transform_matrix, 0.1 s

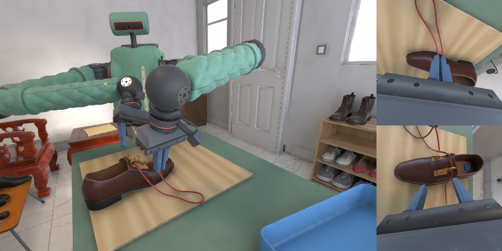R 746 101 106, 63 9 -77, 61 -67 43, 60. L 878 196 101, -24 -20 -95, 64 -77 0, 3. Base. Camera 1297 260 344, -95 3 -32, 5 100 -5
right matrix: 0.473 0.612 0.634 0.746 0.740 -0.666 0.092 0.101 0.478 0.426 -0.768 0.106; gripper: 0.060
left matrix: 0.734 0.637 -0.237 0.878 0.605 -0.771 -0.197 0.196 -0.309 0.001 -0.951 0.101; gripper: 0.003
base: 0.000 0.000 0.000

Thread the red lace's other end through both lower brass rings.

right matrix: 0.473 0.613 0.633 0.746 0.740 -0.666 0.091 0.101 0.478 0.426 -0.768 0.106
left matrix: 0.734 0.637 -0.237 0.871 0.605 -0.771 -0.198 0.196 -0.309 0.002 -0.951 0.097; gripper: 0.006
